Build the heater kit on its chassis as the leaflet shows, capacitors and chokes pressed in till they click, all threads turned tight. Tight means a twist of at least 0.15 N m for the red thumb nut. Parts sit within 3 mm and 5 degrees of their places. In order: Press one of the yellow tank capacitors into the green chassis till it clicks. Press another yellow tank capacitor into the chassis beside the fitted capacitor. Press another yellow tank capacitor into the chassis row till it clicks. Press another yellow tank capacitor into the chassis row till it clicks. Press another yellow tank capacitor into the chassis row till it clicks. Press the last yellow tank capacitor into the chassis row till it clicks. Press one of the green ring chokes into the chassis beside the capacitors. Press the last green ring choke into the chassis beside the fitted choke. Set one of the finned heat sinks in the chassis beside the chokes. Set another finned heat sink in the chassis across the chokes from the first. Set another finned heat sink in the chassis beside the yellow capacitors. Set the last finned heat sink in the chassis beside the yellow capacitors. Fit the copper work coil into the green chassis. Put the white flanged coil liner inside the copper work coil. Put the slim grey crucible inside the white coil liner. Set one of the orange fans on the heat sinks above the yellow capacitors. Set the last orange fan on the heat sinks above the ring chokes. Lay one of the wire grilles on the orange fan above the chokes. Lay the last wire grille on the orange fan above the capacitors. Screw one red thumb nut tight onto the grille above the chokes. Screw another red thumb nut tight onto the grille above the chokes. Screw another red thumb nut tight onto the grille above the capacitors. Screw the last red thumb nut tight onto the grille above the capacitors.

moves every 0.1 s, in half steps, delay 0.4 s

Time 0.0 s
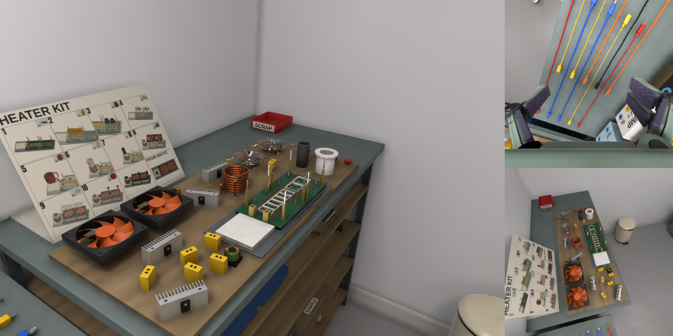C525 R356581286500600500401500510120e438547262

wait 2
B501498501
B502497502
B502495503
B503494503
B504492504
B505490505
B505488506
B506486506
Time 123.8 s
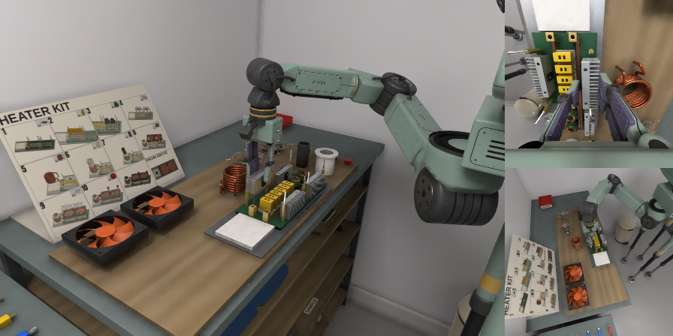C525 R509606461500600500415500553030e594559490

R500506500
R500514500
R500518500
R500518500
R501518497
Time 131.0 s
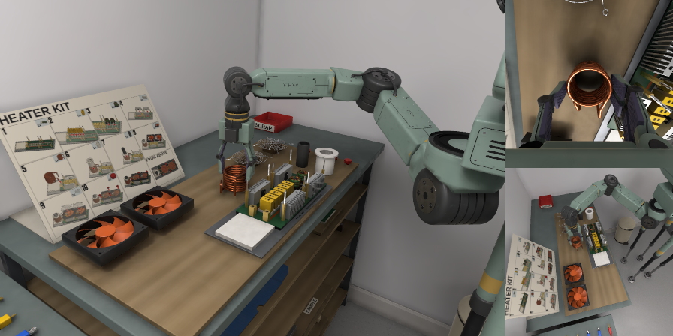C525 R493613482500600501596500471071e583555487

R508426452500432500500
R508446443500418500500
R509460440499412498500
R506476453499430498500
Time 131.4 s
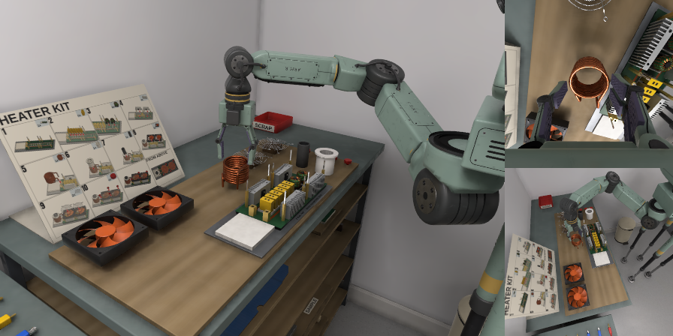C525 R494596478500600500599500489072e583548484

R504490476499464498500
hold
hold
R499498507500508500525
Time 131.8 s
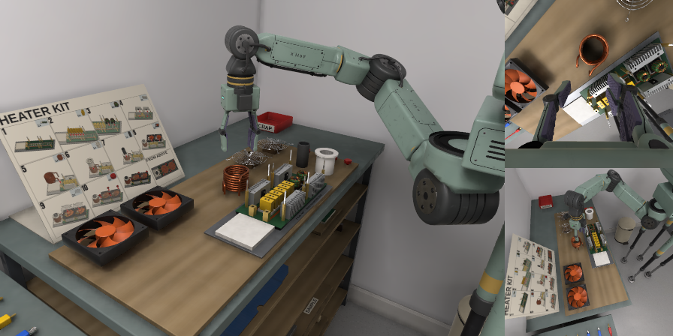C525 R495587467500600501590500544061e582547483

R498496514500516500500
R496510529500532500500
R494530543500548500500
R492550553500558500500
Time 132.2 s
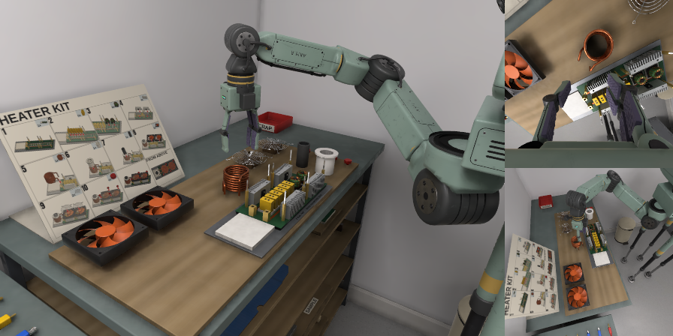C525 R496587466500600500588500547061e581547483

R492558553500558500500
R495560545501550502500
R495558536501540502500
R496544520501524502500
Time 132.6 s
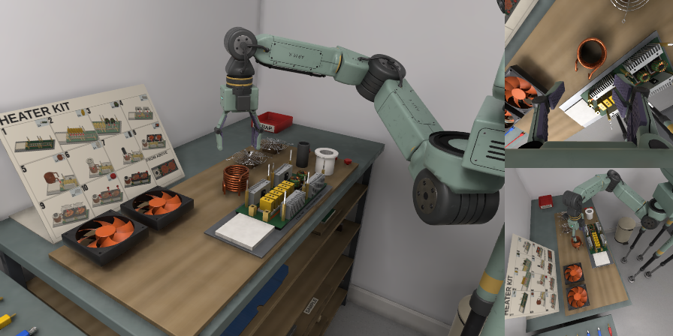C525 R494592474501600500598499518087e582548484

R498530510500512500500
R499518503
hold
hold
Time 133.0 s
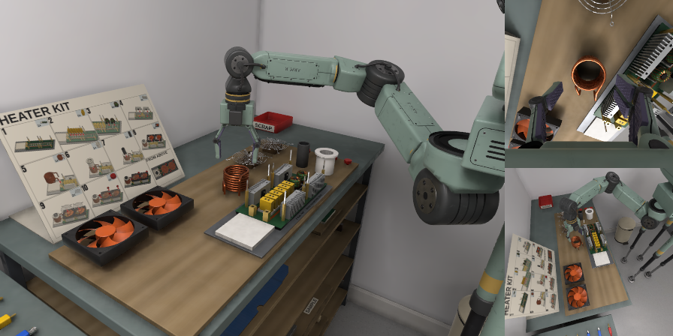C525 R493603482500600500599500489086e583551485

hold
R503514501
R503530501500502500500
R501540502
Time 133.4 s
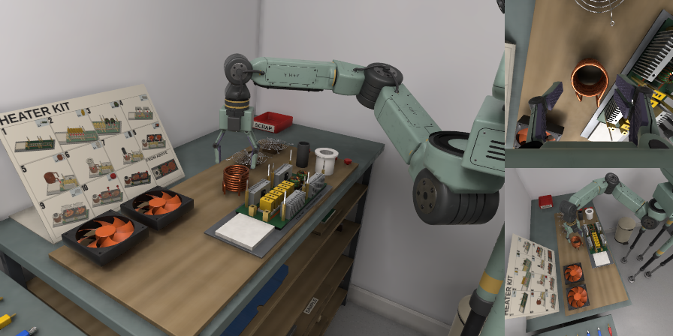C525 R493606482500600500599500488086e583552486

R500534500
R499522498
hold
R500500500
hold
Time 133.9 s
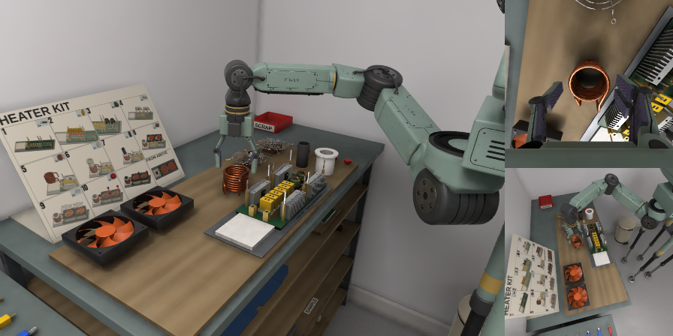C525 R493612482500600500599500487086e583555487

R500500500500500500475
R500500500
hold
hold
hold
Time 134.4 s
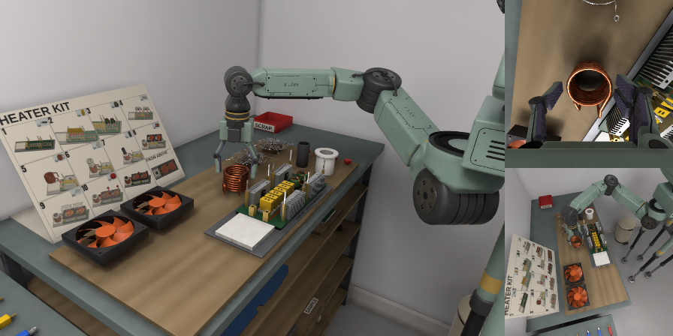C525 R493613482500600500599500487086e583555487

hold
hold
hold
hold
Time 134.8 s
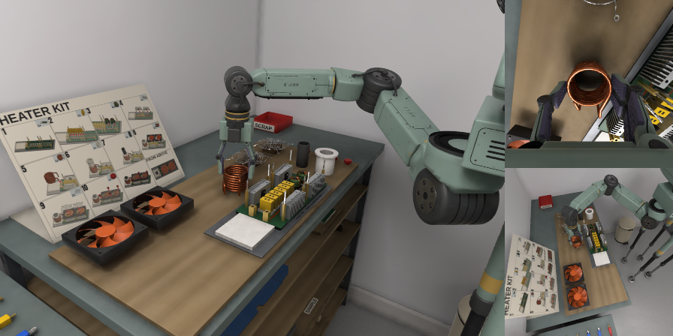C525 R493613482500600500599500487072e583555487

hold
hold
hold
R500482500
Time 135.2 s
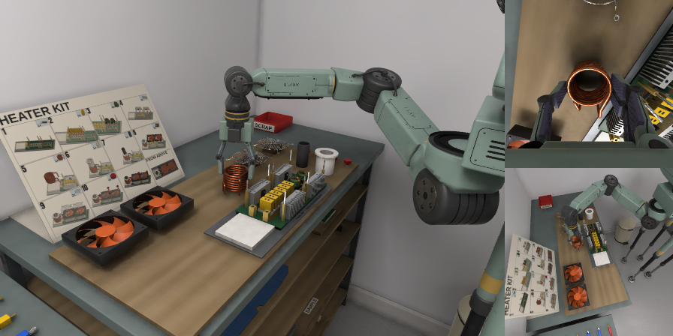C525 R493613482500600500599500487071e583555487

R500460500
R500430496500494500500
R503410488500484500500
R504406471500460500500
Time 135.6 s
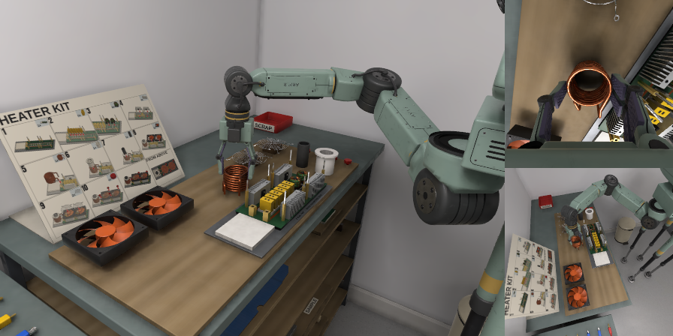C525 R493613482500600500599500487071e583555487

R505418455500440500500
R508436443500424500500e491492495
R509454440500416500500
R509468436500410500500
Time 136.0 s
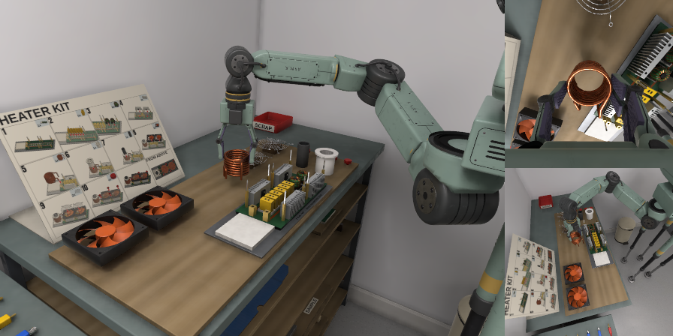C525 R494596479500600500600500500071e583548484

R509478436499410498500
R509484436499412498500
R508490434500408500500
R510498433500408500500
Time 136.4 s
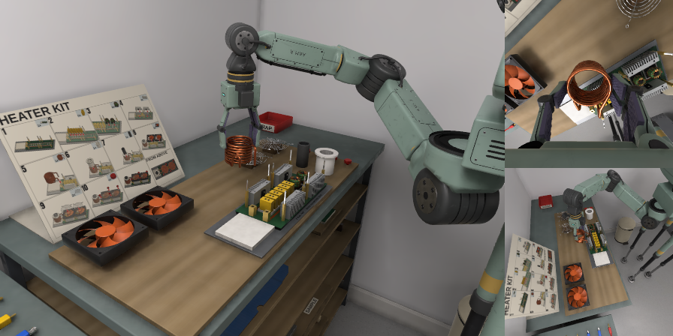C525 R496585467500600500583500555071e582547483

R510502433499408498500
R509506436499410498500
R509512436499410498500e482502495
R509518436500410500500e482504495
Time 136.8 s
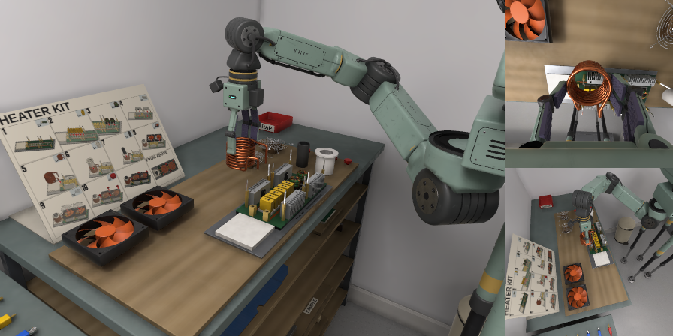C525 R498583453500600501533499594071e578550484

R509524436500410500500e476512496
R510532438499412498500e480508496
R509542440499416498500e479510497
R508552452499432498500
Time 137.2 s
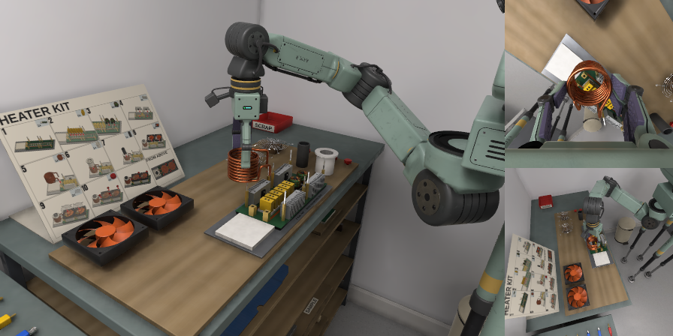C525 R499586440500600501470499595071e574552483

R505560464500450500500
R502552481500472500500
R503540492
R501520497
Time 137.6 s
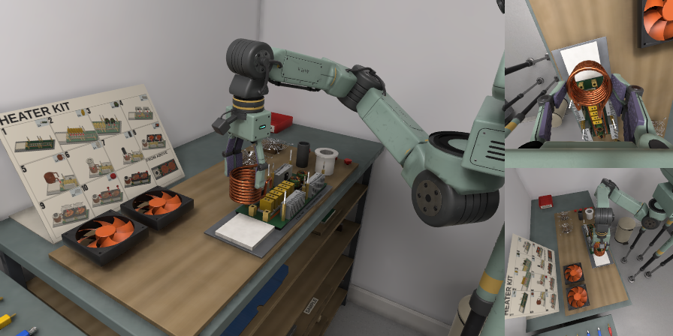C525 R501594428500600501422499563071e569556483

hold
R500500500
hold
R501500502
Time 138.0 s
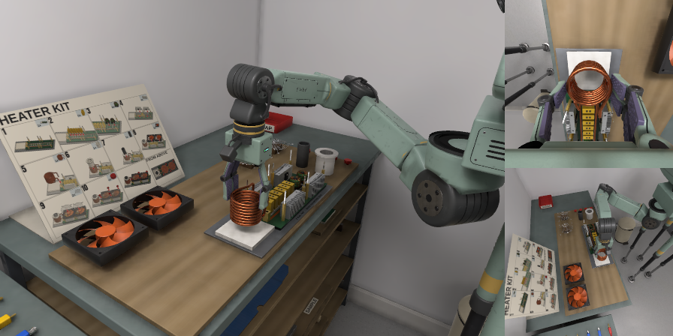C525 R502603426500600501415500553071e567561484

R499508503
R499516503498500501500
R500520500
R502518499
R500518500
R498516501
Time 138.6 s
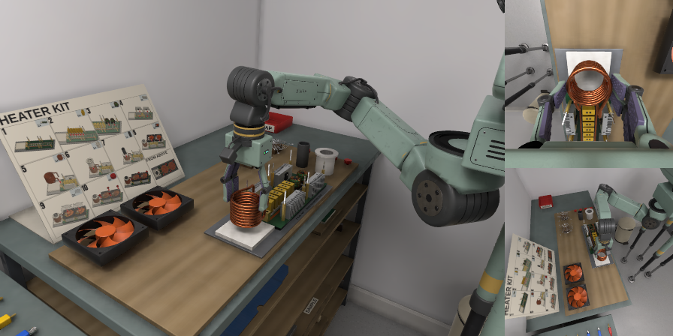C525 R502604426500600501415499553071e568562484

R500510500
hold
hold
R500502500500500500515
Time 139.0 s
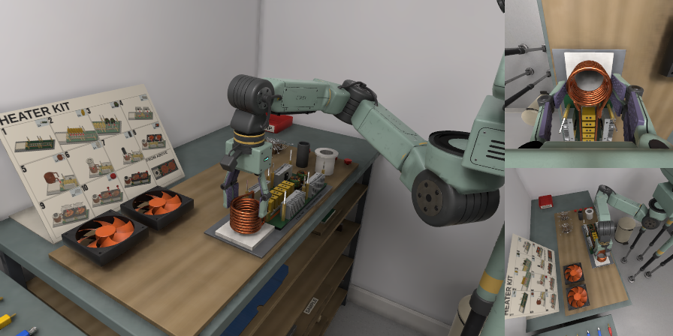C525 R502608426500600500415500553071e568564485

hold
hold
hold
hold
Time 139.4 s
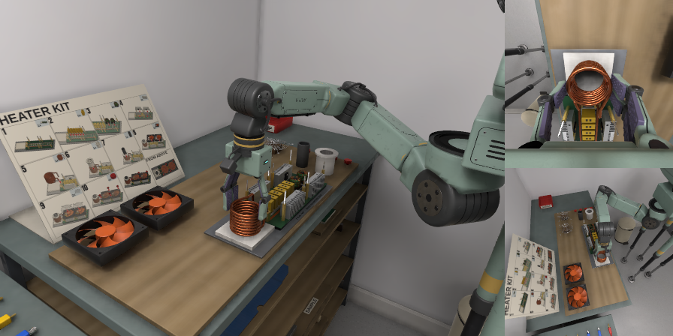C525 R502609426500600500415500553071e568564485

hold
hold
hold
R500482500
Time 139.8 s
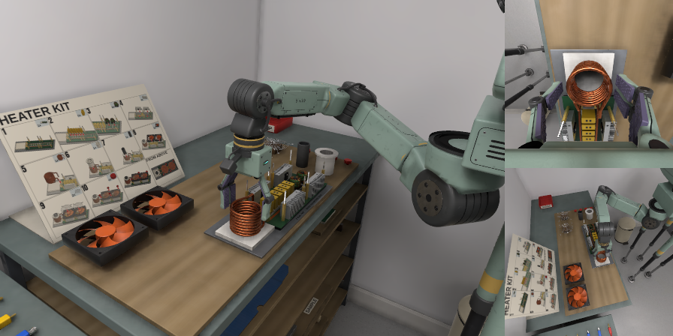C525 R502609426500600500415500553086e568564485

R501466502
R503454507e512462492
R511454519e531450494
R531458545e556464506
R550464571
R567474597e606500522
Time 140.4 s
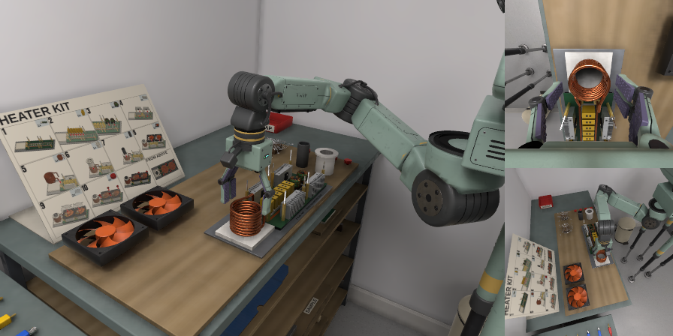C525 R502604426500600500415500553086e569560485

R574480607e624490513
R576486612e624500509
R576488612e622498499
R575494610e613496490
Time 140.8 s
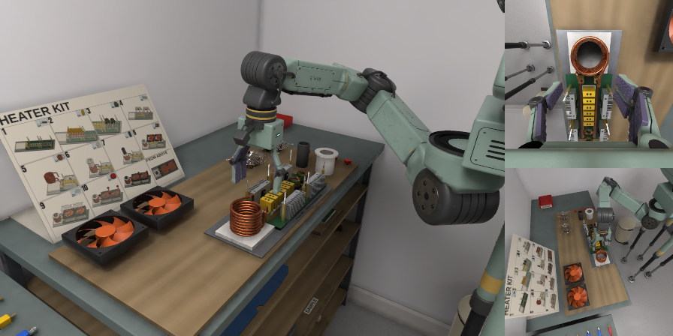C525 R511596440499600500415499553086e585556488

R575496610e608498484
R575498610e599490475
R576502612e590500474
R575504610e576500474
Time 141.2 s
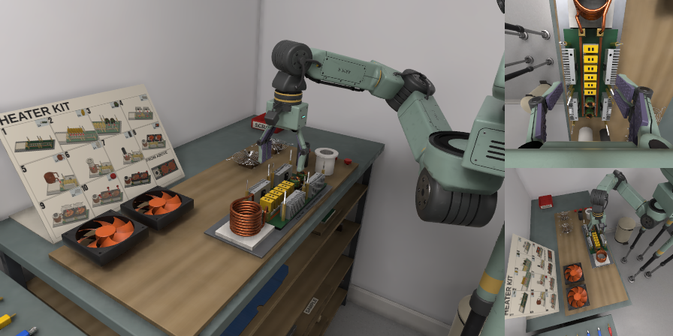C525 R527594463499600500415499553086e611556488

R575508610e568496471
R575510610e557500475
R574514607e546518485
R563520594e533520491
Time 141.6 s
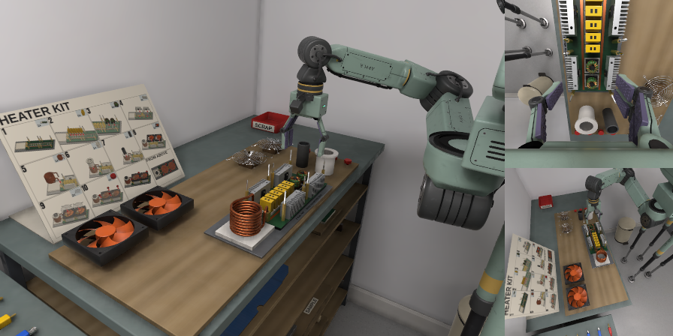C525 R542594485499600500415500553086e630556483

R551526578e525492483
R534526552e515486486
R517522527
R505516511
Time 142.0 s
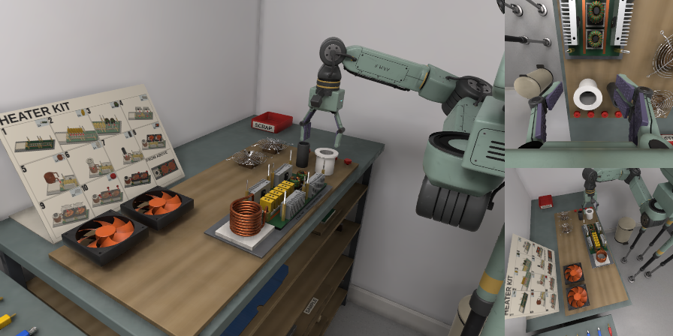C525 R557597507499600499415500553086e640558479

hold
hold
hold
R500500500
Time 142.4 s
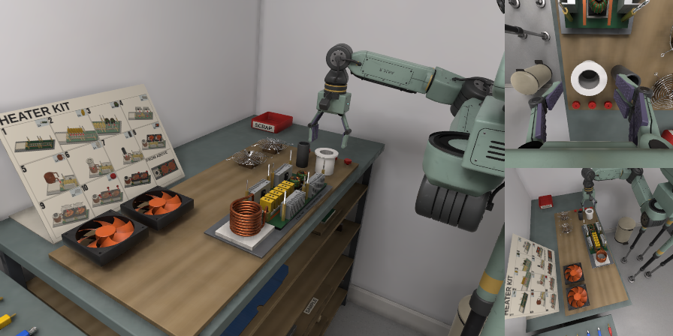C525 R562601514500600500415500553086e643558477

R500500500500500500494
hold
hold
hold
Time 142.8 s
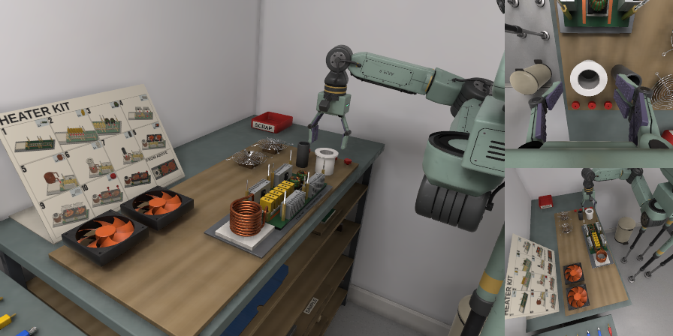C525 R562601514500600500415500553086e643558477

R500502500
R500514500
R499528498
R500534500
R500532500
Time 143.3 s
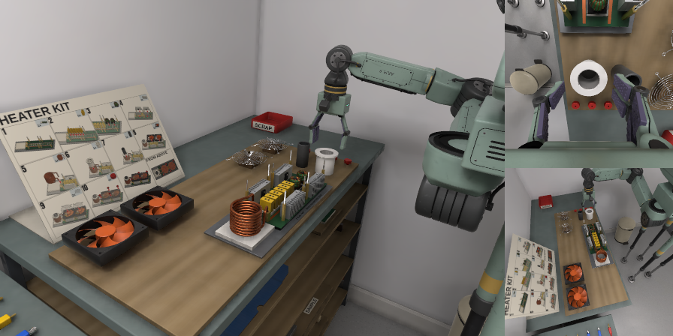C525 R562601514500600500415500553080e643558477

R500518500
hold
R500500500
hold
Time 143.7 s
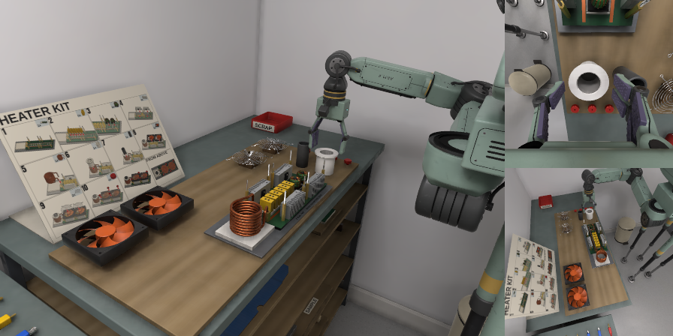C525 R562607514500600500415500553080e644561478

R500500500500500500480
hold
hold
hold
hold
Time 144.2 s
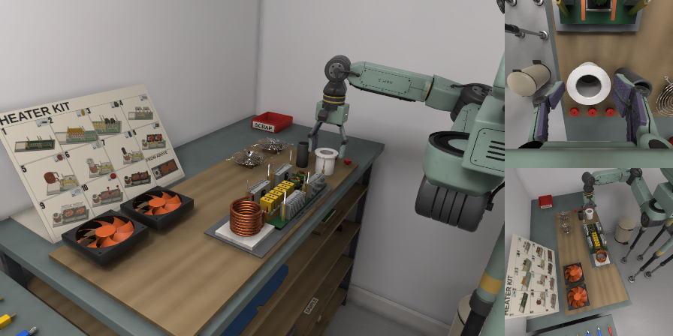C525 R562608514500600500415500553079e644561478

hold
hold
hold
hold
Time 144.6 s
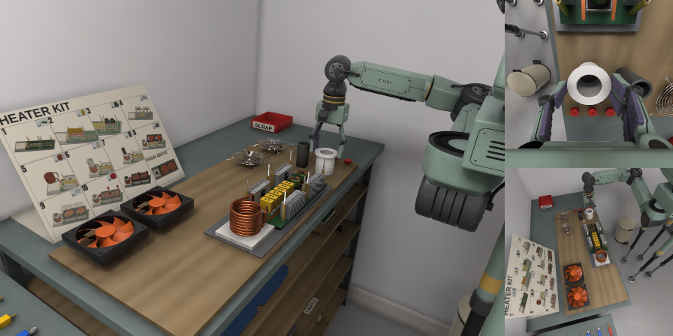C525 R562608514500600500415500553070e644561478

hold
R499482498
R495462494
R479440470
